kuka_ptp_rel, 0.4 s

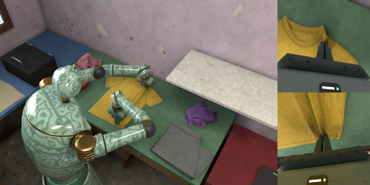R joints 104 17 -95 113 -120 106 37, 397 -26 15, -12 -5 -99, 42 -91 -1, 5. L joints 100 5 -85 39 -139 96 30, 735 126 16, 24 10 -97, 41 -91 1, 3. Torso joints 185. Base. Camera -29 -906 1296, 39 58 -72, 83 -56 0

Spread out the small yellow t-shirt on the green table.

R: PTP_REL {A1 1.83, A2 -1.53, A3 1.71, A4 -0.15, A5 1.66, A6 1.71, A7 0.52}
R: GRIP(6.2)
L: PTP_REL {A1 1.85, A2 3.34, A3 -0.53, A4 5.52, A5 0.15, A6 2.71, A7 0.62}
L: GRIP(0.0)
